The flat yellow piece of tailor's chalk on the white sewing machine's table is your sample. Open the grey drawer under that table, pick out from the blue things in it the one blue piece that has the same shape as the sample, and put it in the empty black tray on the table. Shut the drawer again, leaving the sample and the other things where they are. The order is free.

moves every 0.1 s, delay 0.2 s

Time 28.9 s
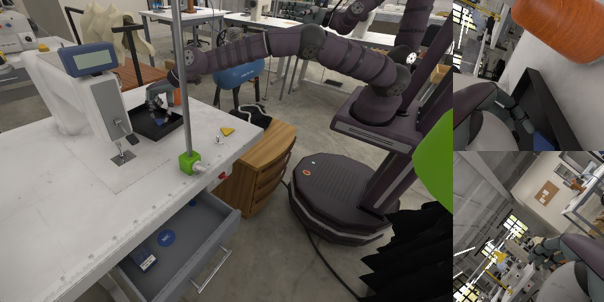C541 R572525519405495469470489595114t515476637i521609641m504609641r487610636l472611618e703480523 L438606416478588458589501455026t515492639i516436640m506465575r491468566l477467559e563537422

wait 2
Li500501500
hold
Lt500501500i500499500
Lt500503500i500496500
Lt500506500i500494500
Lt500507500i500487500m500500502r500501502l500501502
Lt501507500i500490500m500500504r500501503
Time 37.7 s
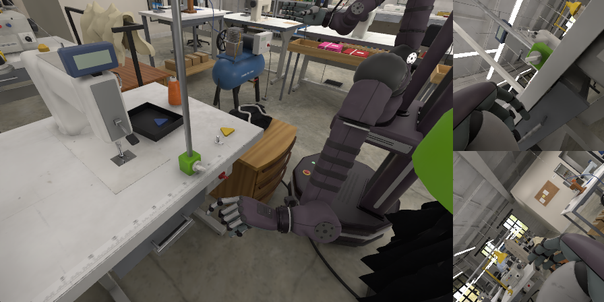C541 R572525518405495469470489595114t515476637i521609641m504609641r487610636l472611618e702480523 L500629322426567498566572478052t515505639i515410641m506465580r491468570l478468562e588541366

hold
hold
hold
hold
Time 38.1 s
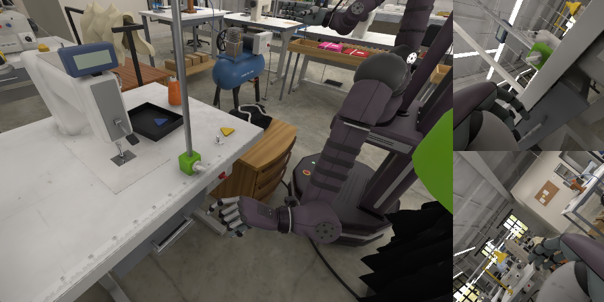C541 R572525518405495469470489595114t515476637i521609641m504609641r487610636l472611618e702480523 L500629322426567498566572478052t515505639i515410641m506465580r491468570l478468562e588541366

hold
hold
hold
hold
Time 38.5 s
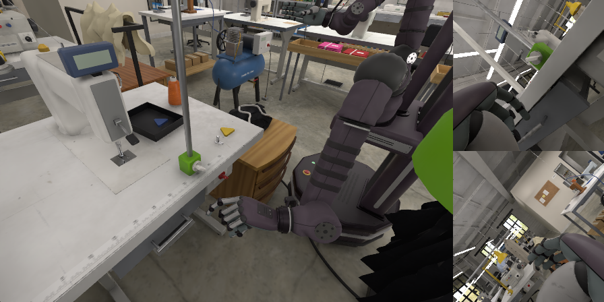C541 R572525518405495469470489595114t515476637i521609641m504609641r487610636l472611618e702480523 L500629322426567498566572478052t515505639i515410641m506465580r491468570l478468562e588541366

done
